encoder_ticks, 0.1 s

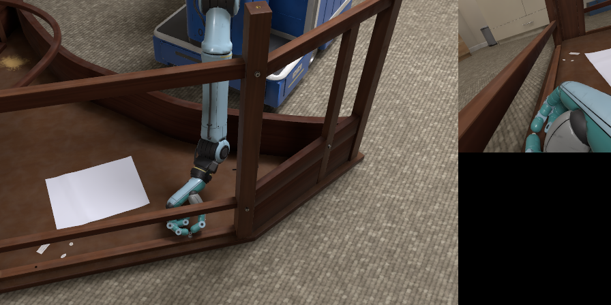R joints -27 104 29 27 34 -40 53, 976 313 53, 53 57 -63, 71 -71 -5, 0, tips 21 40 128, 22 64 130, 8 52 85, -12 49 76, -25 47 68. Camera 1666 823 1287, -60 -34 -72, -51 86 2
1740,3236,2376,2351,2431,1593,2657,0,21,40,128,22,64,130,8,52,85,-12,49,76,-25,47,68

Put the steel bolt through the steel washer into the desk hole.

1742,3236,2377,2350,2421,1596,2659,2,21,38,128,22,66,130,8,52,85,-12,49,76,-25,47,69
